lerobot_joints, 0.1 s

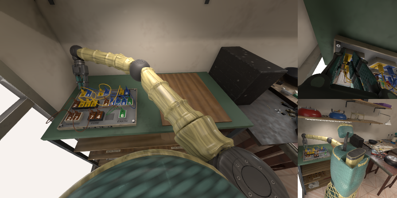R joints 92 -2 90 44 125 106 70, 818 193 75, -56 18 -81, -31 -95 0, 22. Torso joints 496. Base. Head -22 46. Camera 125 -31 526, 64 -26 -72, -38 -93 0
{"j1.pos": 92.5, "j2.pos": -1.8, "j3.pos": 90.2, "j4.pos": 44.4, "j5.pos": 125.0, "j6.pos": 106.4, "j7.pos": 70.0, "grip.pos": 20, "t1.pos": 496.5, "forward.pos": 0.0, "left.pos": 0.0, "turn_left.pos": 0.0, "pan.pos": -22.2, "tilt.pos": 46.1}

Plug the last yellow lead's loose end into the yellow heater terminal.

{"j1.pos": 96.2, "j2.pos": -2.3, "j3.pos": 89.8, "j4.pos": 43.2, "j5.pos": 123.6, "j6.pos": 107.3, "j7.pos": 69.4, "grip.pos": 22, "t1.pos": 496.7, "forward.pos": 0.0, "left.pos": 0.0, "turn_left.pos": 0.0, "pan.pos": -22.0, "tilt.pos": 46.1}
